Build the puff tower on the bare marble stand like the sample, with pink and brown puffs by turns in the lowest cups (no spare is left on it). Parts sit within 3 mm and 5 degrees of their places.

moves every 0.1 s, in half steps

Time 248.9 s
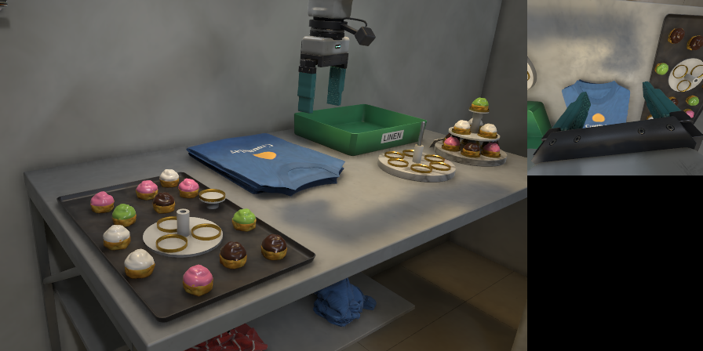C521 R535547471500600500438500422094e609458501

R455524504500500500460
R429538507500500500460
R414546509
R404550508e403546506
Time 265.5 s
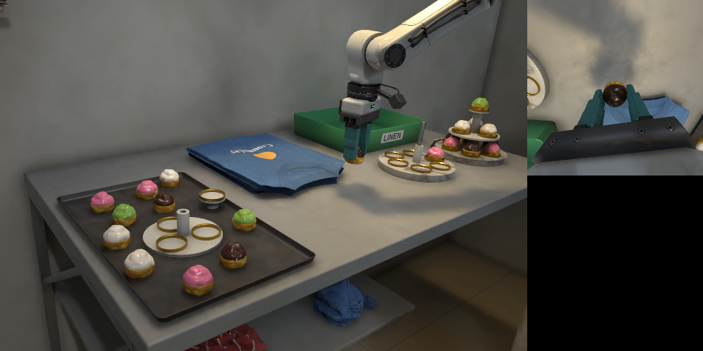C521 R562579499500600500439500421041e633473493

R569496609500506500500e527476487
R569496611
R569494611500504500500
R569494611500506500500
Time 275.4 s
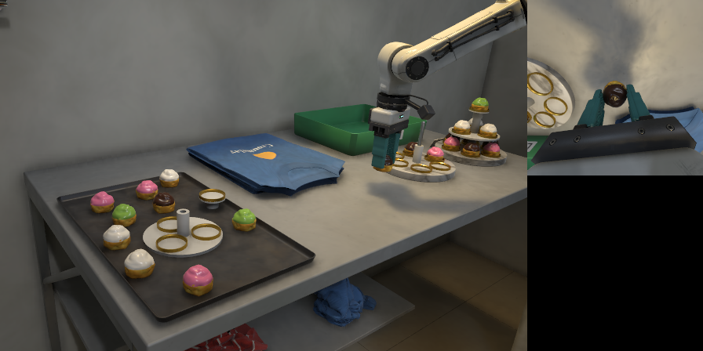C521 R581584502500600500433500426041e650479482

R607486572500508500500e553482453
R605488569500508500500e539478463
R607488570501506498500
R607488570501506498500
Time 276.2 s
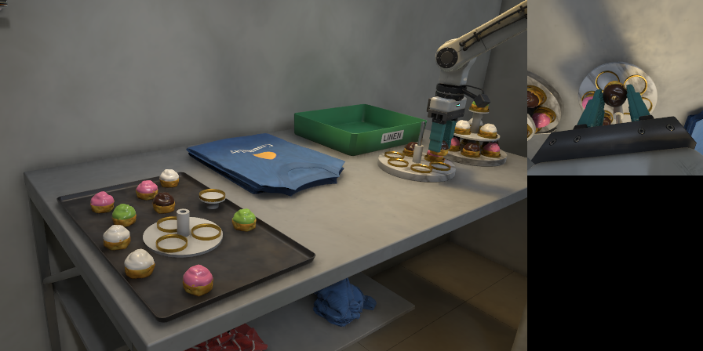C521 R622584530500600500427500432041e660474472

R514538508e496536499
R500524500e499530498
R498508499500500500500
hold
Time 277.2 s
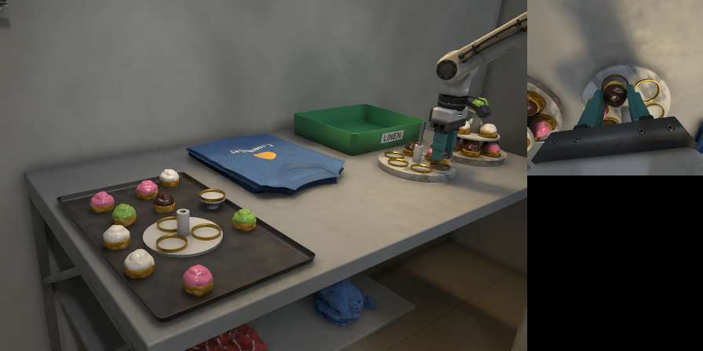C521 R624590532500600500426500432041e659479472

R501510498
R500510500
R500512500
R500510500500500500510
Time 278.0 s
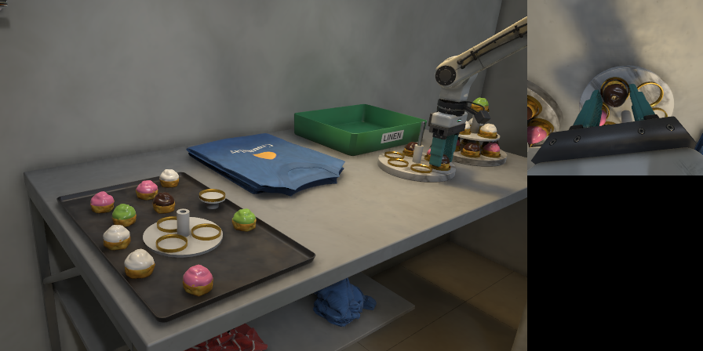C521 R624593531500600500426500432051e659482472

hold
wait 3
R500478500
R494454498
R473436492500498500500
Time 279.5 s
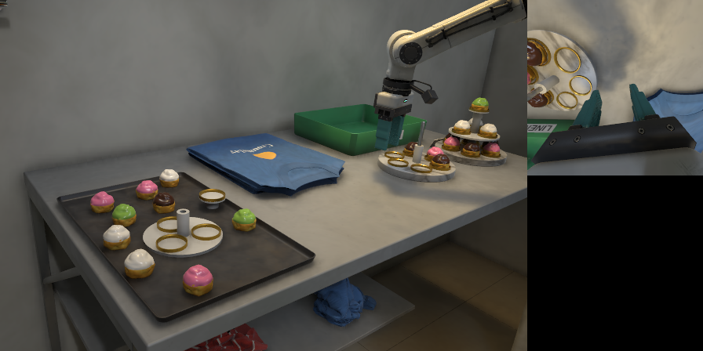C521 R580579517497600502435500424051e649479482

R376502461501488502500
R374502460501488502500e425530545
R376504461501490502500e417528545
R376504461503490503500
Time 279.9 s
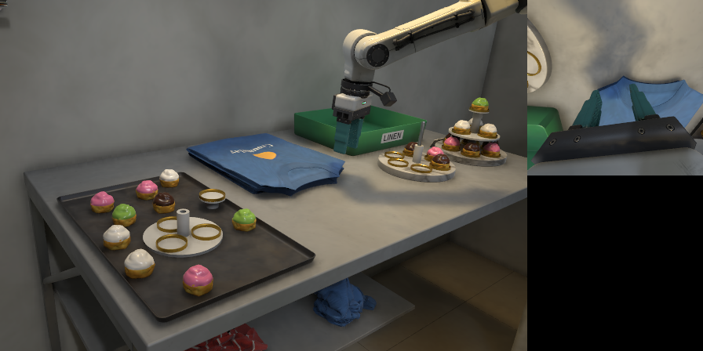C521 R554580508496600503442500419051e633485491

R376504459501490502500
R374500460501490502500
R374502460501490502500e392526528
R374502460501488502500e390522521
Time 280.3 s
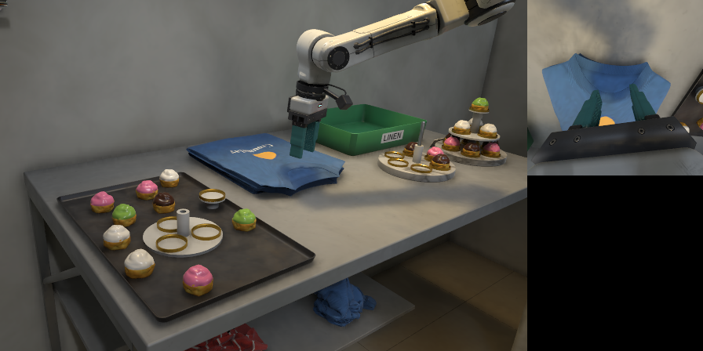C521 R527581499494600504448500415051e611492498

R376502461501488504500e388520514
R376502461501490504500e386522505
R376502461503490503500e384518499
R375502458503490503500e382514492
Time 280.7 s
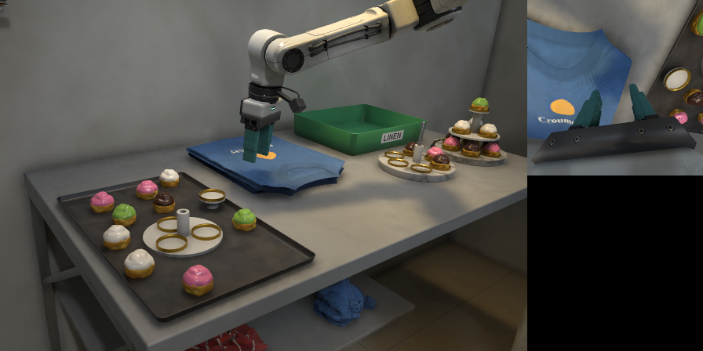C521 R501581491492600504455500411051e587497499

R374502460501490504500e382512483
R374502460501488504500e384510476
R376502461501488502500e383506467
R376502459501490502500e383504459
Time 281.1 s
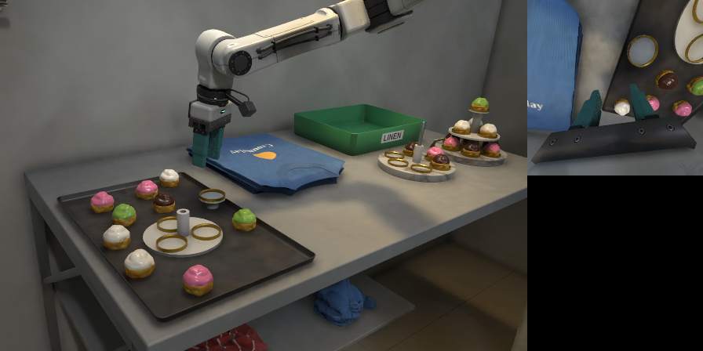C521 R478582483490599504462500408051e561499494

R378504461501490504500e387504450
R386510464501490504500e395506444
R399518467501492504500e407506440
R435526480501494502500e439514452
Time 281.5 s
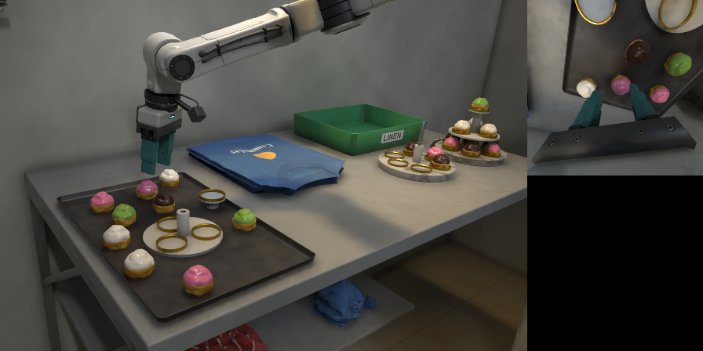C521 R450585473488599504469500405051e539499482

R469528491e469516469
R492520500
hold
hold
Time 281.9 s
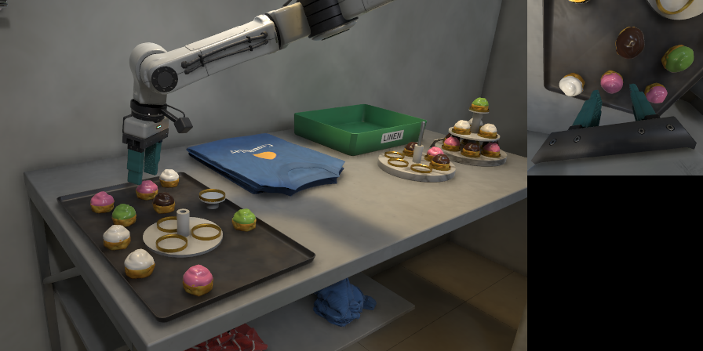C521 R446589472487599504470500405051e534502477

hold
R508510502
R512522503
R510528503
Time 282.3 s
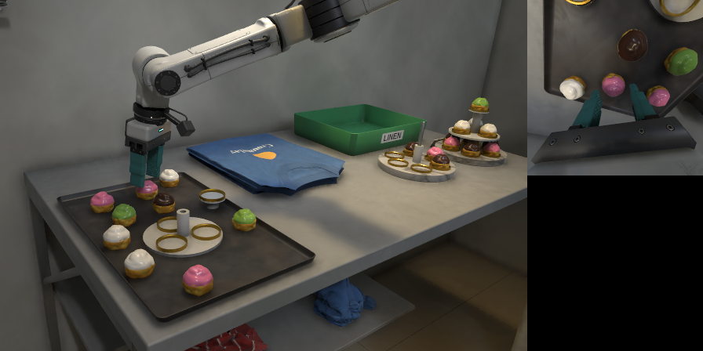C521 R447591472487599504470500405051e535503477

R504528501500500500497
R500524500
R500516500
hold
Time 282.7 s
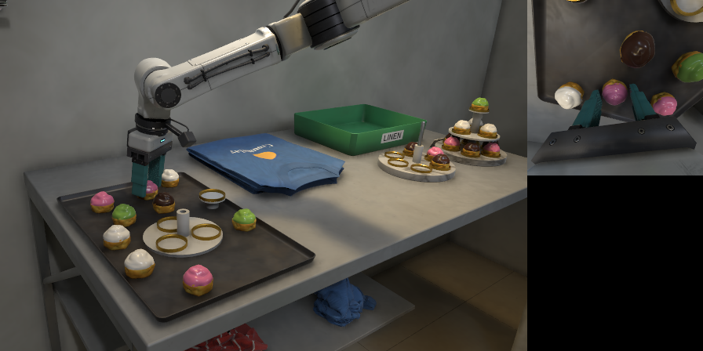C521 R448596473487599504470500405051e535506475

R500502500
R500500500500500500497
hold
R500500500500500500497
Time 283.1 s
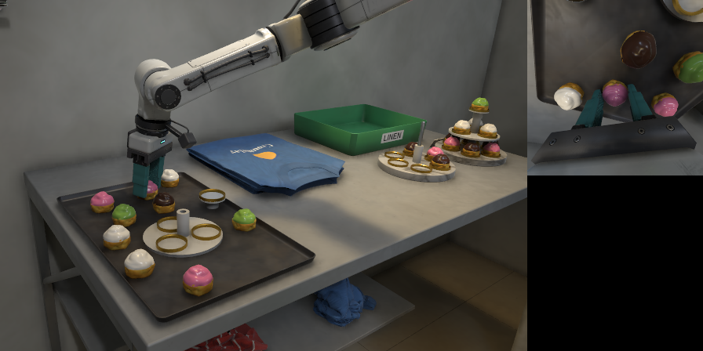C521 R448596473487599504470500405045e535506475

hold
R501500498500500500497
hold
hold
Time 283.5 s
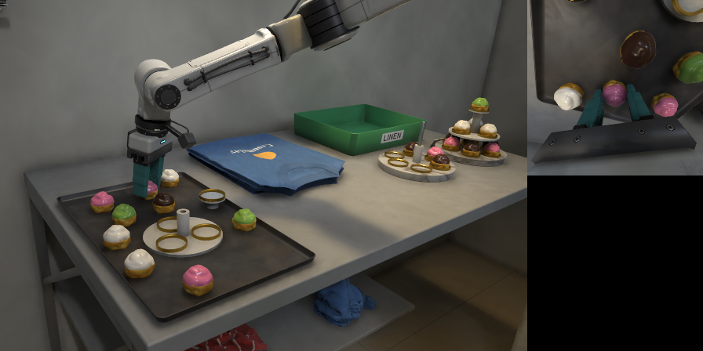C521 R448596473487599504470500405042e535506475

hold
R502498501500500500497
R502496501
R505476504
R513454506e519474530
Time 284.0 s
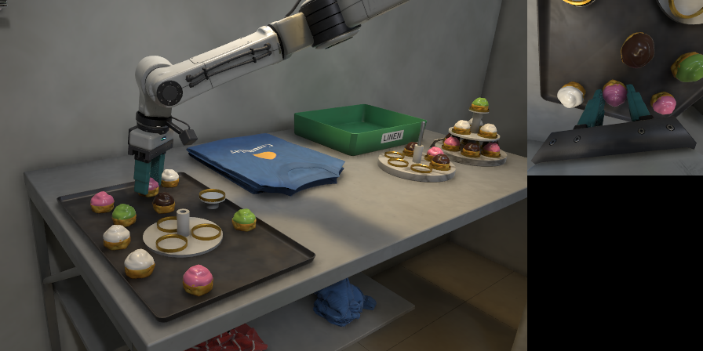C521 R449593473487599504470500405041e536506476

R538436519e546464552
R566430533e571460566
R591440546500500500500e597466569
R606456553e609474562
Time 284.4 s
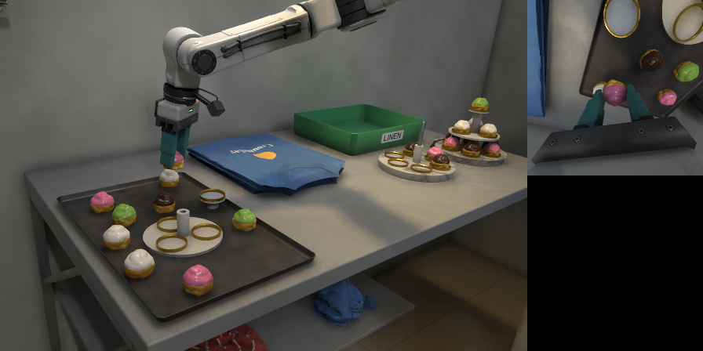C521 R463581481487599504470500405041e550498489

R615474555e616482551
R617482558e617482541
R617492556e616486531
R617496558e614486522
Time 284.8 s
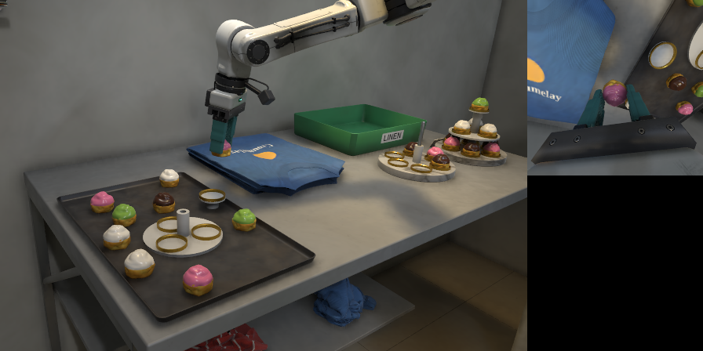C521 R485577491486599504470500405041e574494499

R617498558e615486514
R617500558e610484506
R617502558e608482499
R617502556e606480492
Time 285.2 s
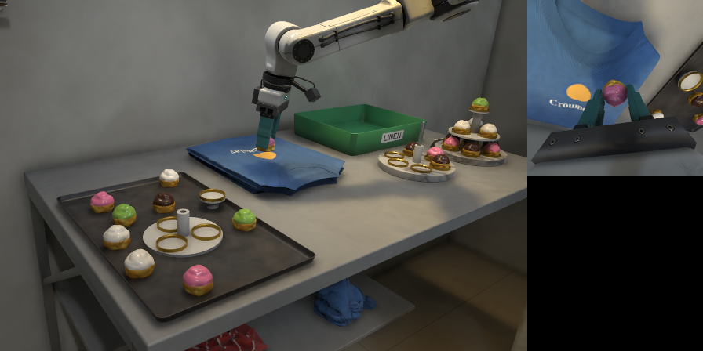C521 R512577506487599504470500405041e598491500

R615502555e601478487
R615500557e594476483
R617502558e591474478
R617502558e584472476
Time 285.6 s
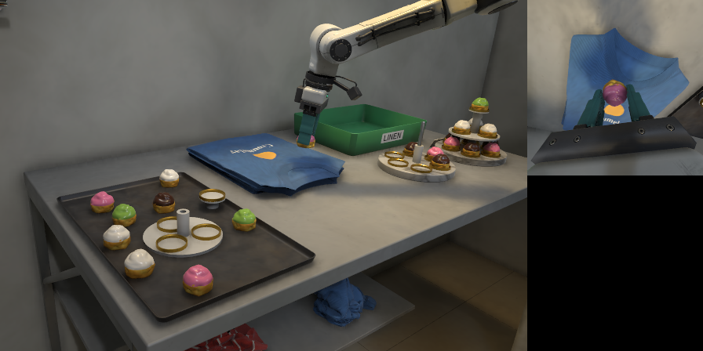C521 R537578518487599504470500405041e619486497

R617502556
R615502555
R615500557
R615500557e553478473
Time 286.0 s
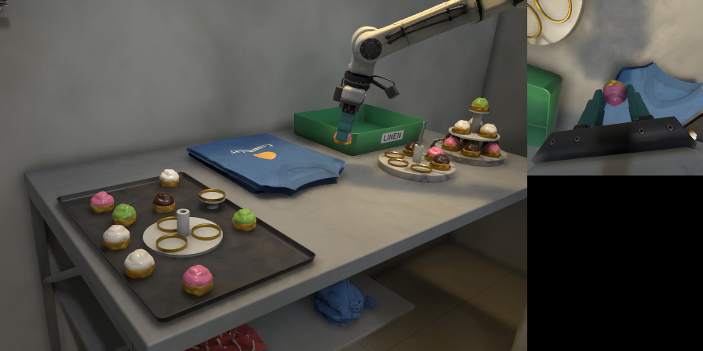C521 R561578531487599504470500405041e635482491

R617500558e549478472
R617502556e540484476
R617502558e533490478
R613506555e526498482
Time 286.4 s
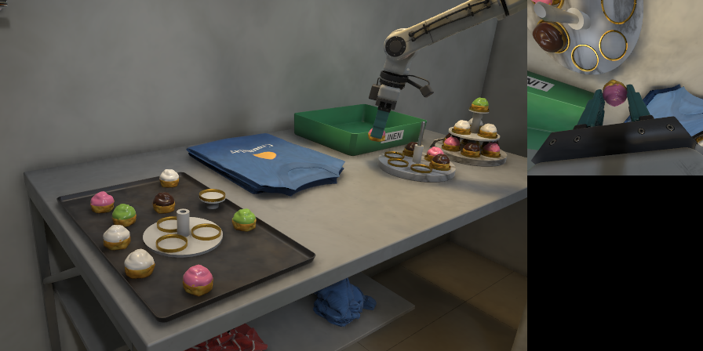C521 R586579543487599504470500405041e644478486

R597524548e514516487
R575540538e502530492
R542544520e494532498
R515540506e492526500
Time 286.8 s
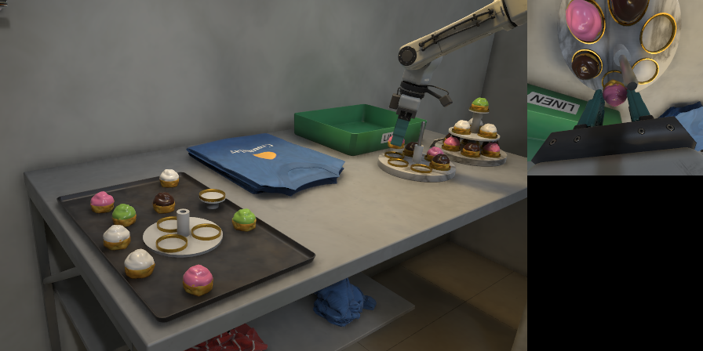C521 R599587550486599504470500405041e645483484

R500524500
hold
hold
hold
R500502500
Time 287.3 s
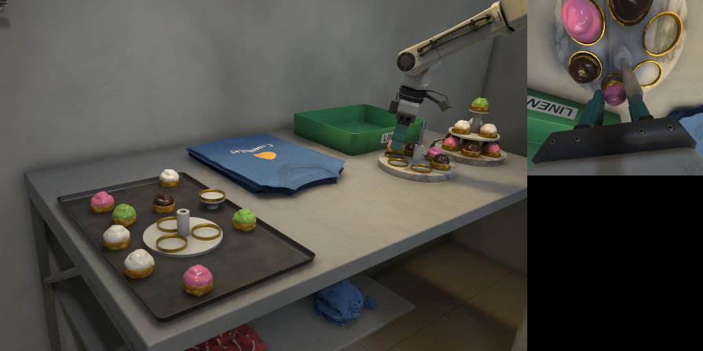C521 R599589550487599504470500405041e644485484

R500506500
R500510500
R500510500
R500510500
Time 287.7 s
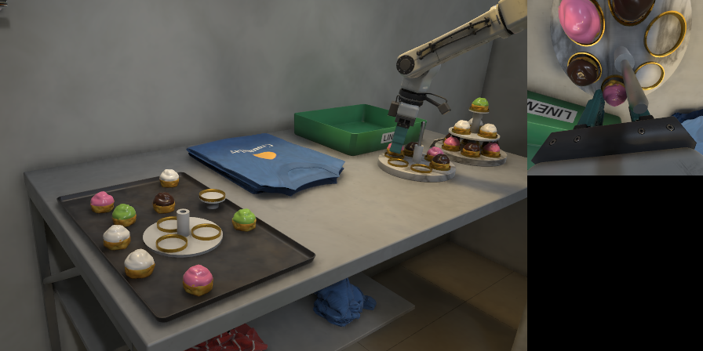C521 R599591550487599504470500405041e644487484

R498510499500500500510
R498508499
R500504500
hold
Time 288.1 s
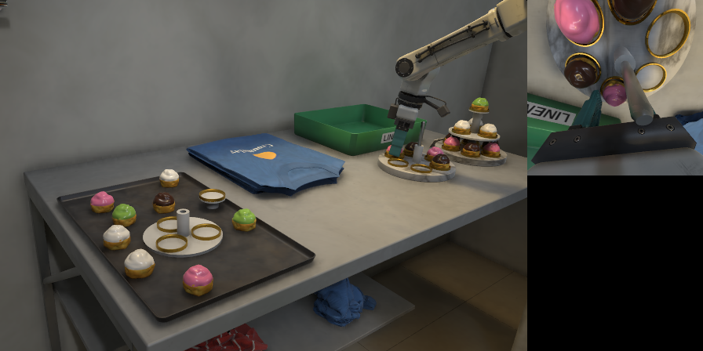C521 R599592550487599504470500405051e643488484

hold
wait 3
R500476500
R497452495
R482436474e526450491
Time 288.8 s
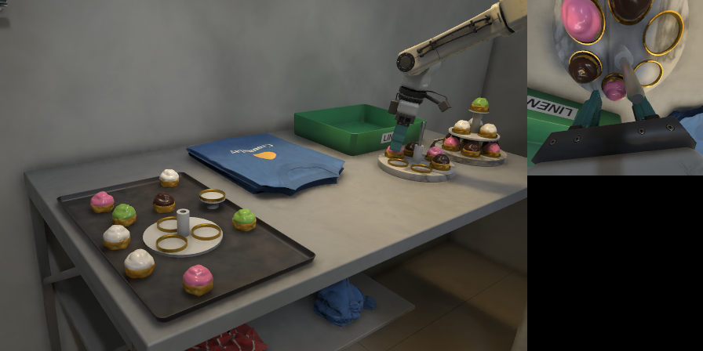C521 R599589550487599504470500405051e645485484

R463436448e529444487
R441456421499498498500e522458489
R428482403e515482490
R418500392499500498500e505502495
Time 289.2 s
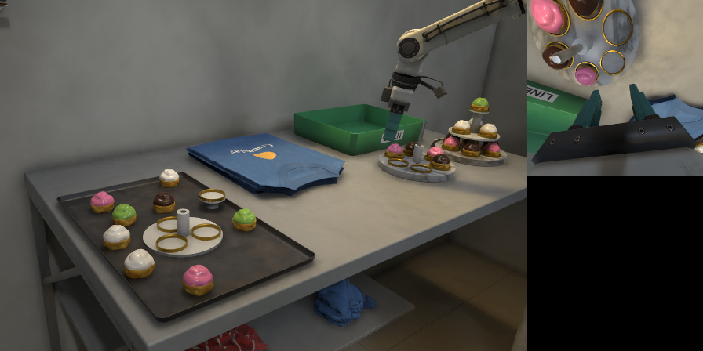C521 R588578534488599504471500404051e650477482

R419502390499500498500e498514499
R418504392499498498500e491526504
R420504392e483532508
R418506392498500499500
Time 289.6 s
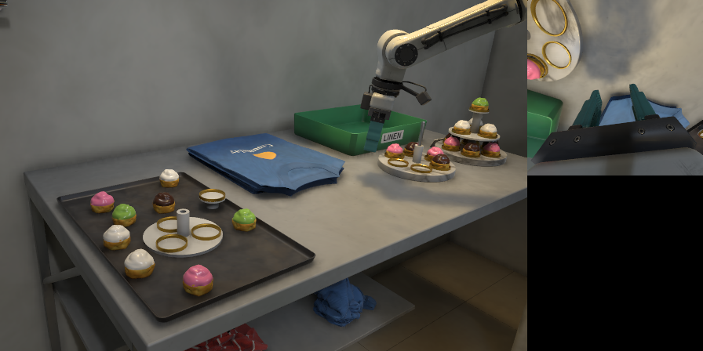C521 R571579511490599504471501404051e648481482

R418504392499500498500
R418504392499498498500
R418504392499498498500
R420504392499498498500e433556525
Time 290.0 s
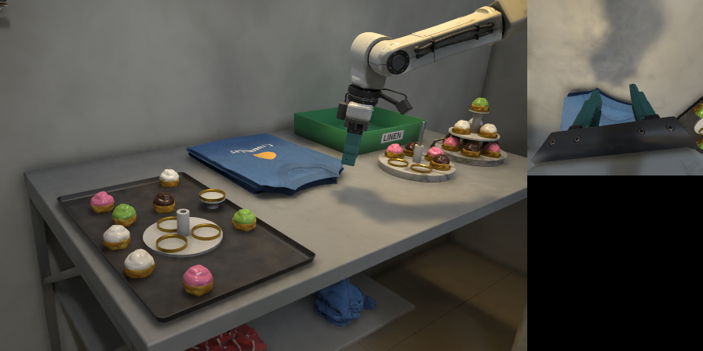C521 R554580488492600503472501404051e639492486

R420504392499498498500e420558525
R420504392e409562522
R418504392499500498500e398568517
R418502392499500498500
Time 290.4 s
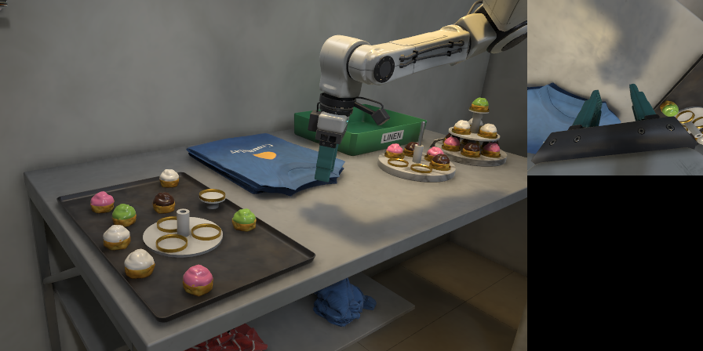C521 R539581468493600503473501404051e620505490

R418502392499498498500
R420504392499498498500
R420504392499498498500
R420504392499500498500
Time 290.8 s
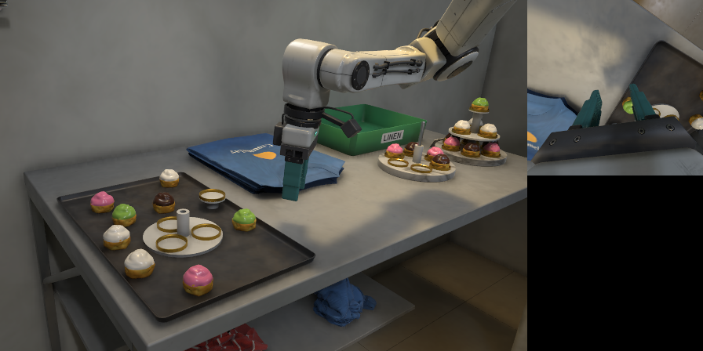C521 R520582441496600502474500404051e594520487

R420504392499500498500e371552457
R420504392499498498500e371542447
R418502392e377536436
R418502392498498499500e383530428
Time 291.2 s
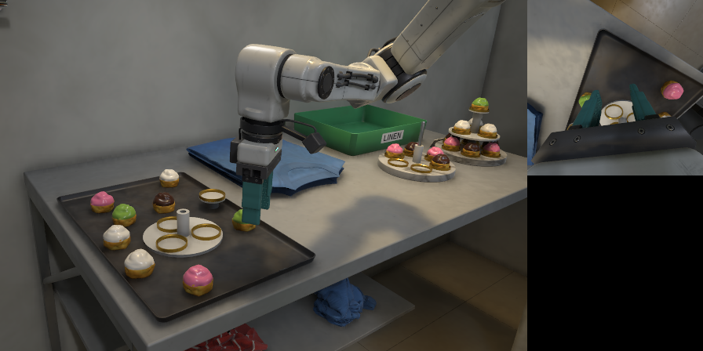C521 R503582418498600501474501403051e567530476

R420504392499500498500e388522425
R424510400e398514426
R434518411498498499500e416506431
R456528442
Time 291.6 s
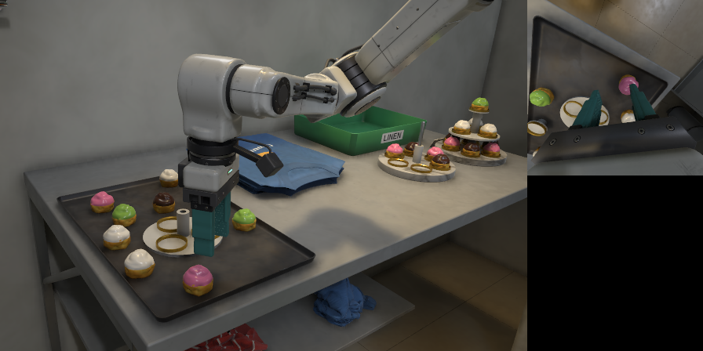C521 R488585397501600500475500403051e546533459

R477530473
R490520493499500502500
hold
hold
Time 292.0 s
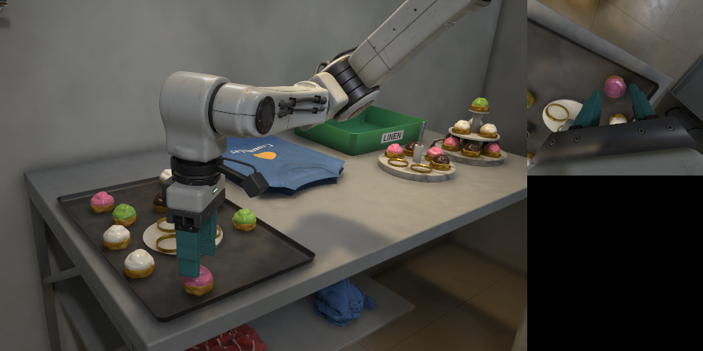C521 R485589393500600500475500403051e543534456

hold
R499518502
R499536502500500500497
R500538500
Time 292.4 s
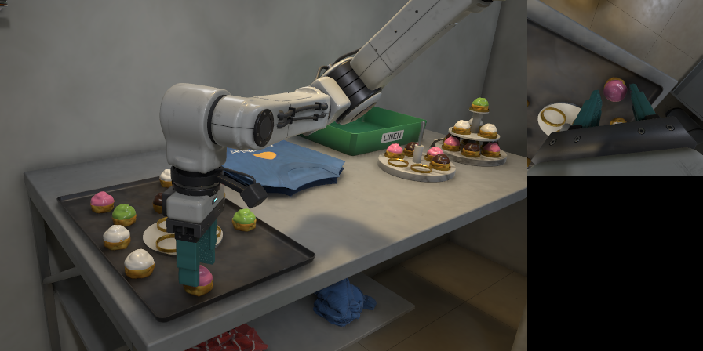C521 R485594393500600500475500403051e544535455

R500526500
R500512500
R500504500
R500500500500500500497
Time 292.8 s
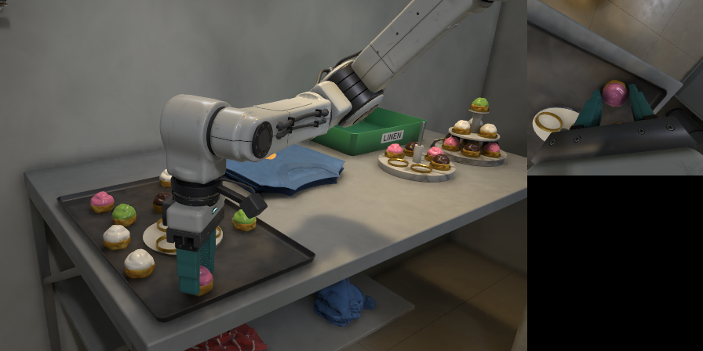C521 R485597393500600500475500403045e545536454

hold
R500500500500500500497
hold
R500500500500500500497
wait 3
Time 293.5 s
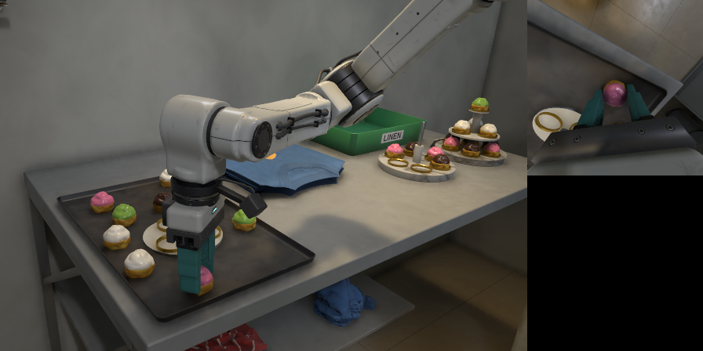C521 R485597393500600500475500403041e545536454

R501500498500500500497
hold
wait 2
R515498521e515498519
R531494544e537496539
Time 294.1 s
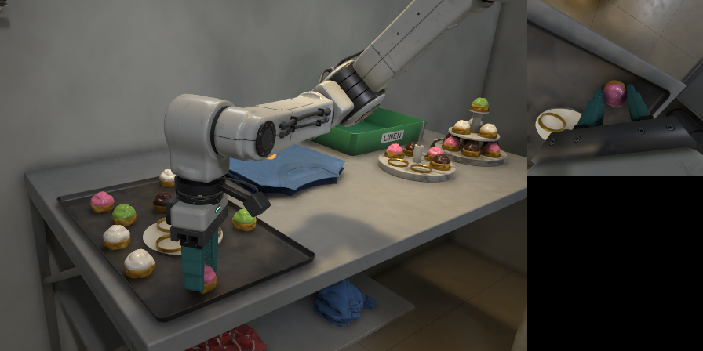C521 R487597396500600500475500403041e546536456

R548488572e561494557
R562484590e580488568
R573482602e595480577
R577482605e601470576
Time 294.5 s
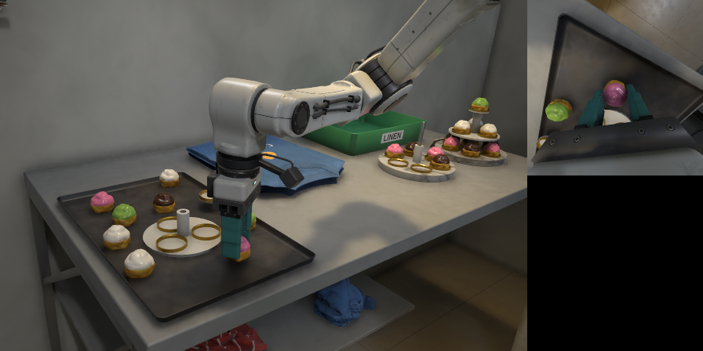C521 R500593415500600500475500403041e562534470

R578482607e604462573
R580482608e608454568
R582482606e610448558
R583482604e613442548
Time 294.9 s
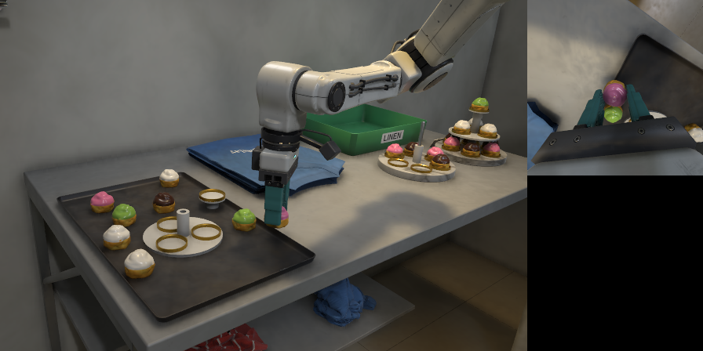C521 R517590438500600500475500403041e585524484

R583482604e615438541
R585482603e614434530
R586482599e613430519
R586482599e612428509
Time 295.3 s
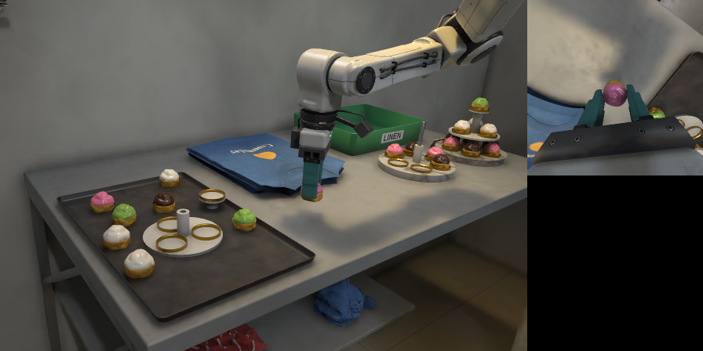C521 R535586460500600500475500403041e609511491

R589482598e608426499
R591482596e602426491
R594482593e598424484
R597482592e589426477
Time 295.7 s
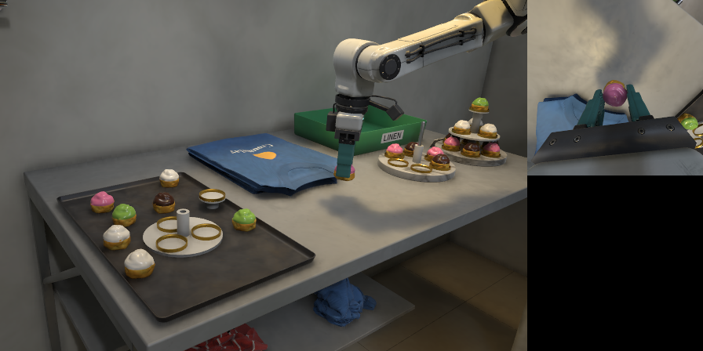C521 R554582480500600500475500403041e631495490

R598480588e580426473
R600480586e573426469
R603482583e566432465
R604484581e555436466
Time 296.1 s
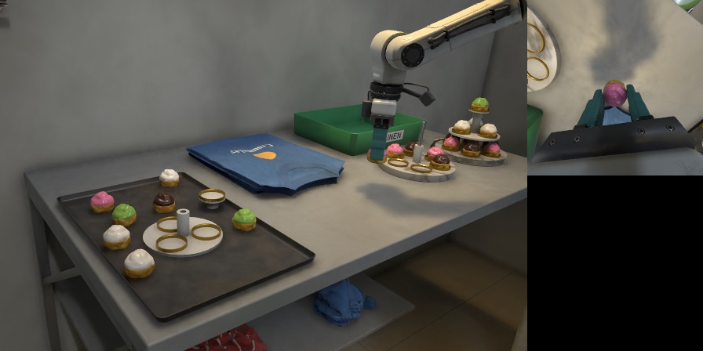C521 R575578499500600500475500403041e647480483

R604484579
R607488578
R607496578
R605508577
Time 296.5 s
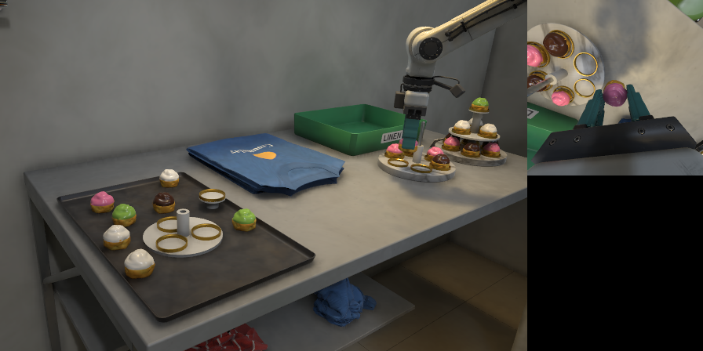C521 R598577516500600500475500403041e656470477

R589532567e509506490
R571554551e504542493
R539558530e506562487
R514546508e503554488
